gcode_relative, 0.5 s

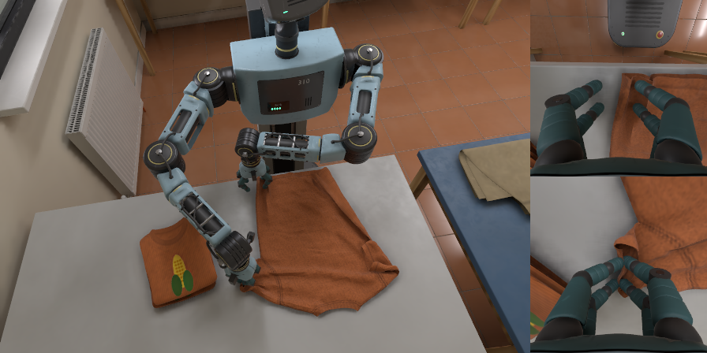R 567 -225 825, 0 0 -100, 49 87 0, 0, tips 18 0 129, 19 11 134, -19 8 133, -19 -6 132. L 261 -152 824, 0 1 -100, -1 100 1, 42, tips 19 29 131, 19 -29 131, -19 -29 131, -19 29 131. Base. Camera 829 -141 1753, -53 2 -84, 14 99 -6

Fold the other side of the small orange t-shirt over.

T2 G91 G1 X-0.1 Y-1.4 Z0.3 A0.0 B0.0 C0.0 S41.8
